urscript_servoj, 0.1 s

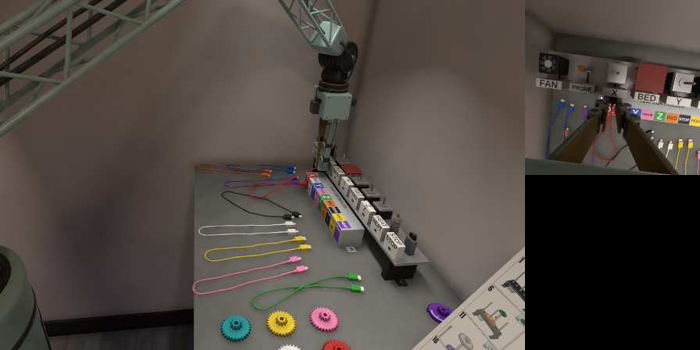R joints 11 53 73 -1 53 35, 967 -193 109, 1 -1 -100, -72 -70 0, 16. Torso joints 166. Base. Camera -18 -588 573, 75 48 -45, 56 -82 8
servoj([0.1997, 0.9243, 1.2803, -0.0124, 0.9208, 0.6046])
rq_move(233)
set_torso([0.166])
set_base([0.000, 0.000, 0.0000])

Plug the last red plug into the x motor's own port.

servoj([0.1992, 0.9267, 1.2748, -0.0133, 0.9284, 0.6066])
rq_move(212)
set_base([0.000, 0.000, -0.0002])
